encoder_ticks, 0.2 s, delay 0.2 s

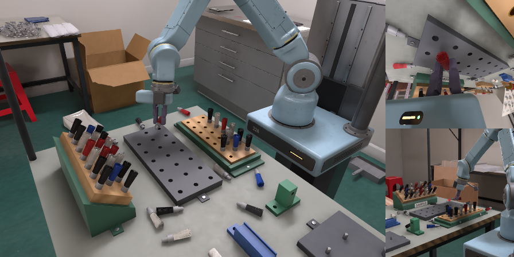R joints 49 38 38 113 -26 35 -59, 529 -131 868, 17 20 -96, -71 70 2, 13. Torso joints 466. Base. Camera 879 525 1307, -49 -69 -53, -83 56 3
2602,2484,2478,3329,1758,2448,1380,13,466,0,0,2048

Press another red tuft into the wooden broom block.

2472,2434,2390,3301,1701,2644,1470,0,466,0,0,2048
